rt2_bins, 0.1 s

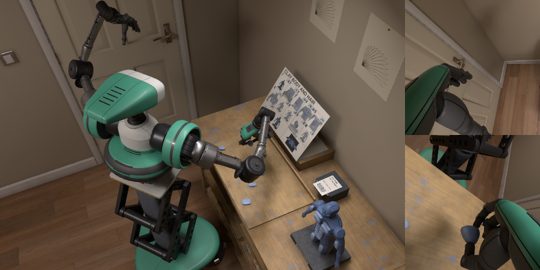R 411 -334 152, 22 -1 -97, -63 76 -15, 15, tips 17 26 107, 18 67 107, 7 45 63, -10 42 56, -22 42 51. L 431 305 629, 0 0 -100, -100 0 0, 96, tips 15 12 123, 21 -106 124, 4 -106 125, -13 -107 122, -28 -104 102. Base. Camera -758 -822 1633, 56 37 -74, 47 -88 -9

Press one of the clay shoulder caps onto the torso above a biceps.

0 128 119 145 126 117 107 254 128 128 128 128 128 128 128 128 128 128 128 128 128 128 128 128 128 128 128 128 128 0 128 128 128 128 128 128 128 128 128 128 128 128 128 128 128 128 128 128
